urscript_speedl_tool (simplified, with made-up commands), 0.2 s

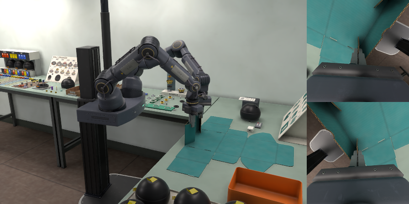R 208 579 1401, 2 100 1, 62 0 -78, 1. L 281 583 1548, 0 100 1, -100 0 4, 2. Base. Camera 1475, 0 30 95, 100 1 0

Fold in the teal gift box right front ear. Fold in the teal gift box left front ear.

right: speedl(in_tool([0.000, -0.006, -0.001, -0.01, -0.01, -0.18]), a=5)
right: rq_move(254)
left: speedl(in_tool([0.003, 0.006, 0.001, 0.00, -0.01, 0.18]), a=5)
left: rq_move(255)
set_base([0.000, 0.000, 0.00])
